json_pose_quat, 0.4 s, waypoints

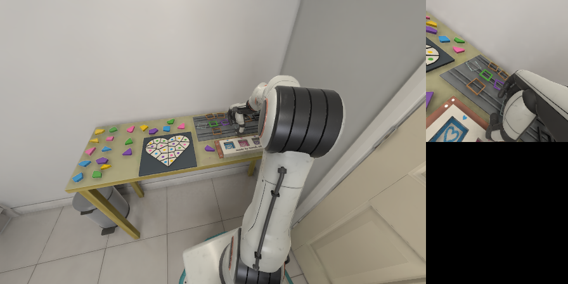R 619 -216 44, -1 9 -100, 100 0 -1, 29, tips 24 32 155, 23 102 157, 9 62 106, -14 57 94, -30 55 85. Base. Camera 18 127 603, 68 -25 -69, -34 -94 0
{"arm": {"position": [0.619, -0.216, 0.044], "rotation": [0.034, -0.706, -0.707, -0.028], "gripper": 0.029, "thumb": [0.024, 0.032, 0.155], "index": [0.023, 0.102, 0.157], "middle": [0.009, 0.062, 0.106], "ring": [-0.014, 0.057, 0.094], "little": [-0.030, 0.055, 0.085]}, "base": [0.000, 0.000, 0.000]}

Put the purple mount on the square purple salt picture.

{"arm": {"position": [0.708, -0.212, 0.039], "rotation": [0.004, -0.664, -0.747, -0.008]}}
